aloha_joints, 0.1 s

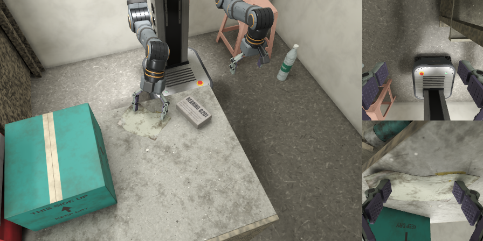R joints 32 4 80 -14 -88 35, 654 -318 790, 39 -32 -86, 63 78 0, 97. L joints 45 -16 70 -13 -115 6, 596 96 829, 0 0 -100, 0 -100 0, 106. Torso joints 606. Camera 1212 -388 1590, -52 18 -84, 32 95 1
[0.780, -0.280, 1.224, -0.221, -2.013, 0.104, 1.00, 0.560, 0.076, 1.404, -0.248, -1.533, 0.603, 0.91, 0.606]

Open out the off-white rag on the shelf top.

[0.782, -0.280, 1.221, -0.220, -2.013, 0.105, 1.00, 0.556, 0.076, 1.399, -0.238, -1.527, 0.609, 0.91, 0.606]
